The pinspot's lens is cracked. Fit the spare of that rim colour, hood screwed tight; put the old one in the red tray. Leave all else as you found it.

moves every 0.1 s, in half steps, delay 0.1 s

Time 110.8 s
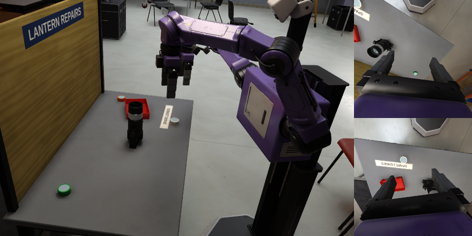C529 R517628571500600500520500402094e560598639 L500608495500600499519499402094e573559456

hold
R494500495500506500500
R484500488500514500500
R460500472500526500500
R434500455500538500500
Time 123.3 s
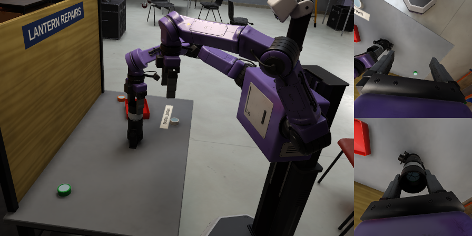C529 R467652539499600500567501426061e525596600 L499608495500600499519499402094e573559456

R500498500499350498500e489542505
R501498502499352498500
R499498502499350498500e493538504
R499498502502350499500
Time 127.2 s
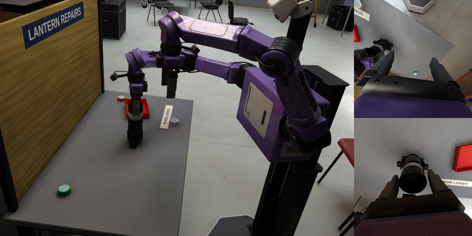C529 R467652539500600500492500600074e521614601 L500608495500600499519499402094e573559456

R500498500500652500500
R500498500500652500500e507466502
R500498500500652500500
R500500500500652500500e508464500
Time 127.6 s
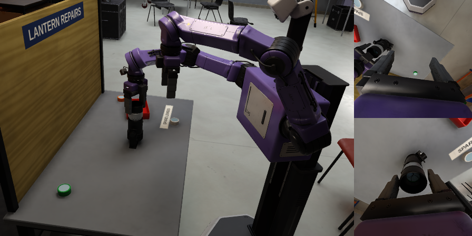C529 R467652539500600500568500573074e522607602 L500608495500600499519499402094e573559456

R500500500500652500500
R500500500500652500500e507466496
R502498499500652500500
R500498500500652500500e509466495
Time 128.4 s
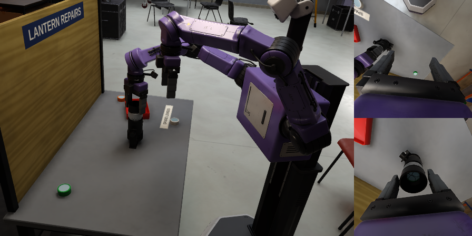C529 R467652539500600500567500425074e525595600 L500608495500600499519499402094e573559456

R501498502500652500500e510464486
R500498500500652500500
R500498500500652500500e513462481
R500500500500652500500
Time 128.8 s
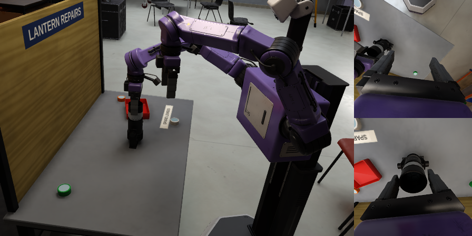C529 R467652539500600500490500401074e527589598 L500608495500600499519499402094e573559456

R500500500500652500500e516460476
R500500500500650500500
R500498500500640500500e515464474
R500498500500622500481
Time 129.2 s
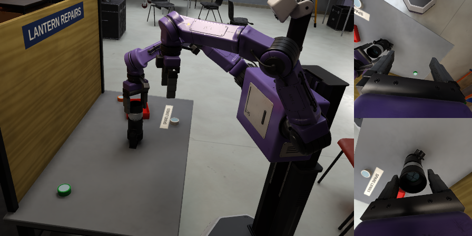C529 R467652539500600500420500441074e529583594 L500608495500600499519499402094e573559456

R500498500500582500500
R501500502500534500500
R500500500501468502500e495510510
R500498500501412502500
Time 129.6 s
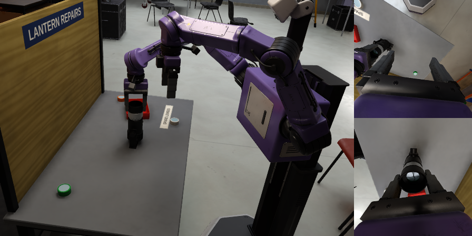C529 R467652539501600500401501489062e531579590 L500608495500600499519499402094e573559456

R500498500500374500500e484536530
R500498500500358500490
R500498500500352500500
R500498500500350500500e485544526
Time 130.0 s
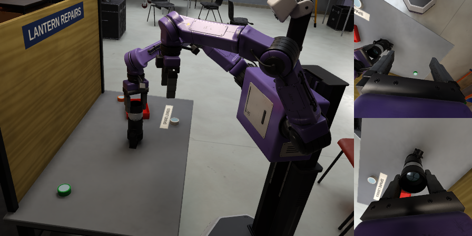C529 R467652539501600500421501439062e529583594 L499608495500600499519499402094e573558456

R500498500498350501500
R500498500498350501500
R500498500498350501500e487542519
R500498500498350501500
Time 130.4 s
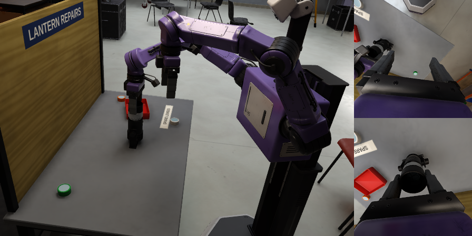C529 R467652539500600501491501400062e527589598 L499608495500600499519499402094e573559456

R500498500498350501500e488544516
R500498500498350501500
R500498500498350501500e489542512
R500498500500352500500
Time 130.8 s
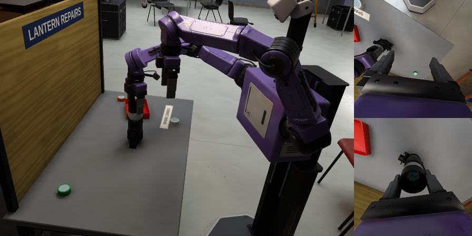C529 R467652539500600501567501426062e525596600 L499608495500600499519499402094e573559456

R500498500499352498500e489540505
R500498500499350498500
R498498501499350498500
R499498502499350498500e492538502
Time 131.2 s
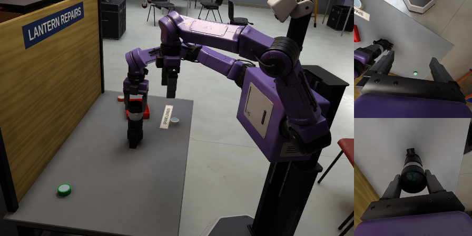C529 R467652539499600500600501498062e523602601 L500608495500600499519499402094e573559456

R499498502499350498500
R499498502499350498500e491542499
R498498501500350500500
R498498501500350500500
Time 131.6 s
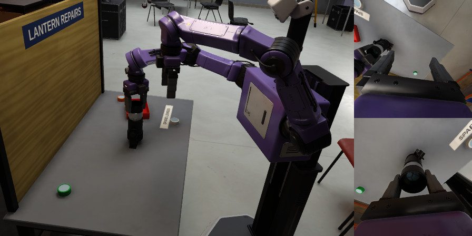C529 R467652539500600500570500572062e522608602 L500608495500600499519499402094e573559456

R498498501500350500500e494536495
R498498501502350499500
R498498501502350499500e492540488
R498496501500350500500
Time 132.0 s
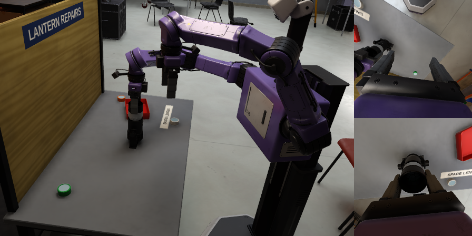C529 R468652539500600500506500600062e521613601 L500608495500600499519499402094e573559456

R498494501500350500500e494540487
R500496500500358500500
R500498500501396502500
R500498500500440500500
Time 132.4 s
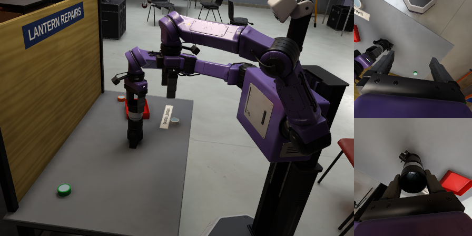C529 R467651539500600500424501565062e520619600 L500608495500600499519499402094e573559456

hold
R500498500500492500500
hold
hold
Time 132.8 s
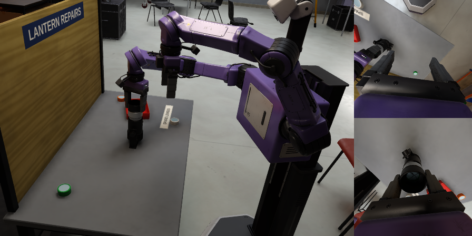C529 R467651539500600500410501544062e520621599 L499608495500600499519499402094e573559456

hold
Re501486504
Re503464510 Le499494498
Re506446513
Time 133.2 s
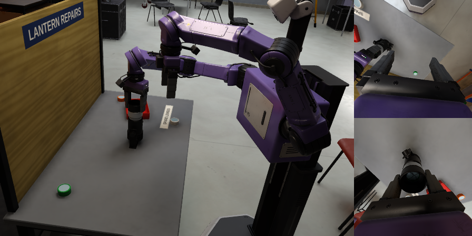C529 R467651539500600500410500543062e520621599 L499608495500600499519499402094e573559456

Re508438512
R500498500500500500500e509436508
Re512432507
R500498500e513432502
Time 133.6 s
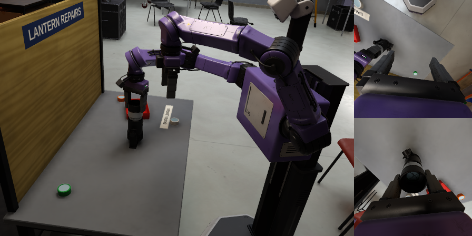C529 R467651539500600500410500543062e521612601 L500608495500600499519499402094e573559456

R500494500e515434500
R501482502
R502468499
R503456497
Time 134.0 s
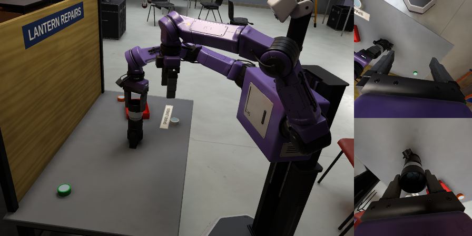C529 R467650539500600500410500543062e523602601 L500608495500600499519499402094e573559456

R508452485
R519458465
R531470438
R546490411
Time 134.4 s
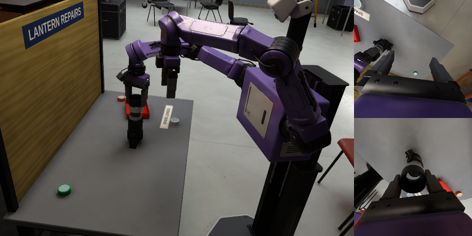C529 R469643536500600500410500543062e524597599 L499608495500600499519499402094e573559456

R552512396e488494447
R554538396e484508446
R549566406
R539592423
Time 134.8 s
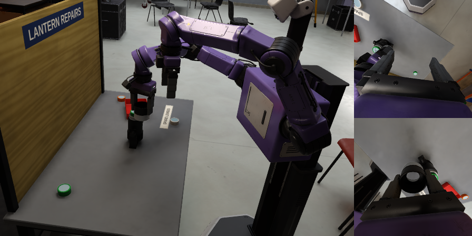C529 R476645520500600500410500543062e522596592 L500608495500600499519499402094e573559456

R533612436
R529622445
R527626450e482560470
R526626454
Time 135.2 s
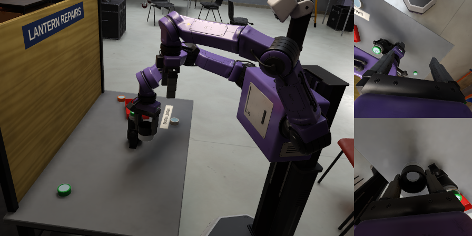C529 R481663510500600500410500543062e519601585 L499608495500600499519499402094e573559456

R523616459
R517598472
R509574483
R504552493
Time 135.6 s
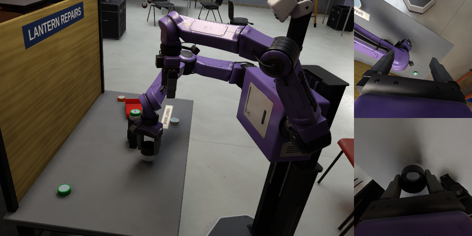C529 R485680504501600500410500543062e517610580 L499608495500600499519499402094e573558456

R501532498
hold
hold
hold
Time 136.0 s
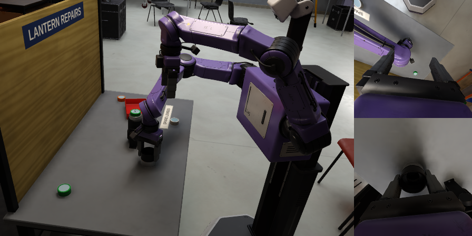C529 R485686503500600500410500543062e517613579 L499608495500600499519499402094e573559456

hold
R500500500500500500518
hold
hold
hold
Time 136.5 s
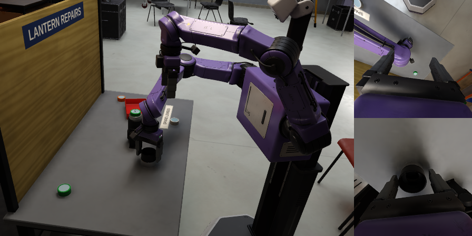C529 R485686503500600500410500543080e516613579 L500608495500600499519499402094e573559456

R502494499
R502482499
R501462502e502486506
R497438505500502500500e503476510
R494414514500504500500
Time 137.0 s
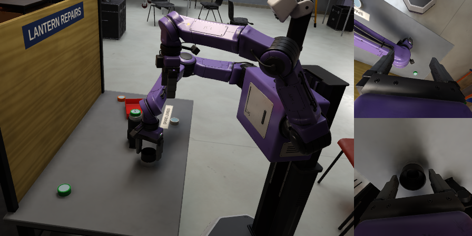C529 R485683503500600500410500543080e517612579 L499608495500600499519499402094e573559456

R485394532500506500500
R475382549500508500500
R467378564500508500500
R461384577500508500500e520452550
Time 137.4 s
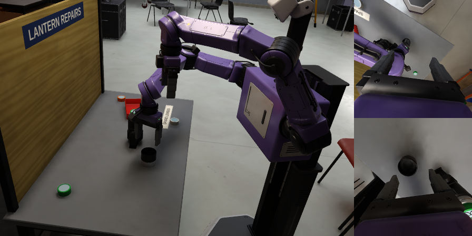C529 R483666508500600500411500546080e518605583 L500608495500600499519499402094e573558456

R453400592502508499500e521464554
R447424606502508499500e518482559
R441452616502508499500
R443480614500508500500
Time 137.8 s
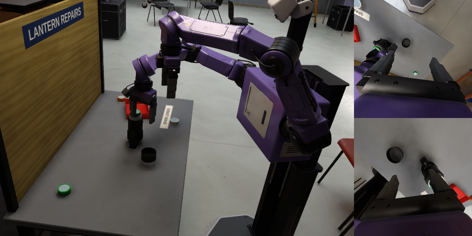C529 R475651523500600500413500550080e521599592 L500608495500600499519499402094e573559456

R452506596500508500500
R465524571
R481534539
R491536517
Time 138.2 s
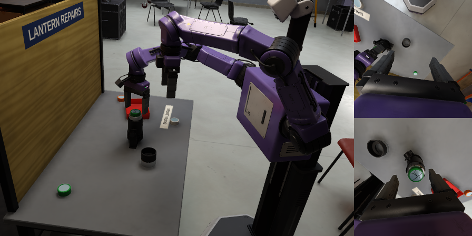C529 R468651537500600499415500553080e523600600 L500608495500600499519499402094e573559456

R497530505
R500520500
hold
hold
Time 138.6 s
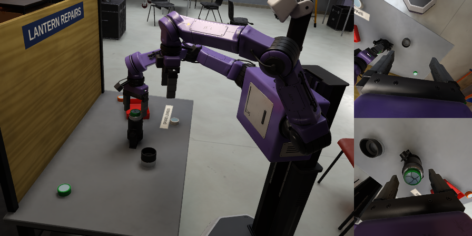C529 R467656539500600500416500554080e523602602 L500608495500600499519499402094e573559456

hold
R500500500500500500460
hold
hold
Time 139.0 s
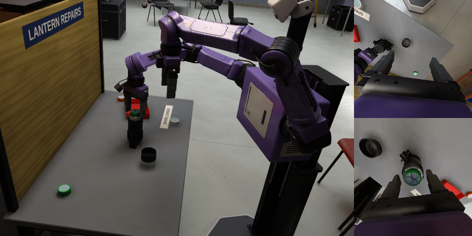C529 R467656539500600500416500554053e523602602 L500608495500600499519499402094e573559456

R500500500500500500494
R500500500
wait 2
R500488500
R501474502500502500500
R499458511500508500500
R498450528500516500500
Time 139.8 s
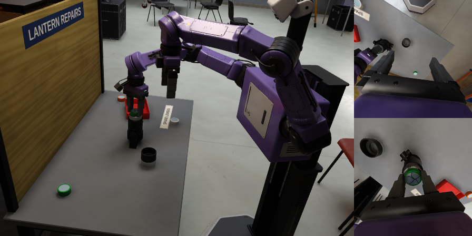C529 R467655539500600500416500554043e523602602 L499608495500600499519499402094e573559456

R495454558500526500500e518486532
R492466590500536500500
R488486619500540500500
R486504634502544499500
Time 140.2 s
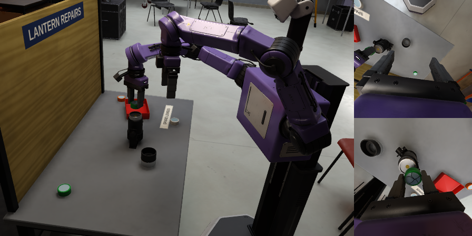C529 R467648546500600500423500563043e526599606 L500608495500600499519499402094e573559456

R486522638502544499500
R487538636502544499500
R486548634500544500500e536534564
R488556631500544500500
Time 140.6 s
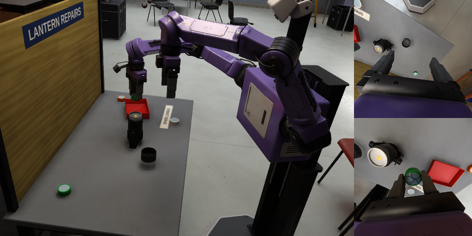C529 R465650567500600500440500580043e532600617 L500608495500600499519499402094e573559456

R488560631500544500500
R488562631500542500500
R487562629502536499500
R488562625502530499500
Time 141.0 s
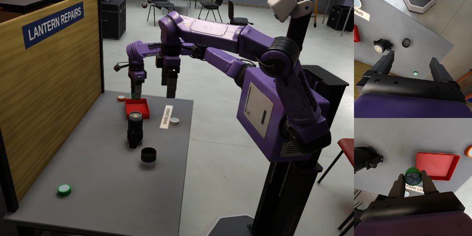C529 R463659588500600499461501592043e538606626 L499608495500600499519499402094e573559456

R490560605502520499500
R492556584
R495546554501504502500
R499534530
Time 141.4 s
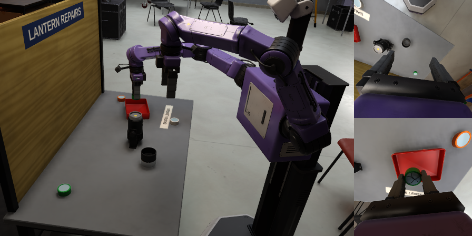C529 R461669606501600500473500596043e541610630 L499608495500600499519499402094e573559456

R500520513
hold
hold
hold
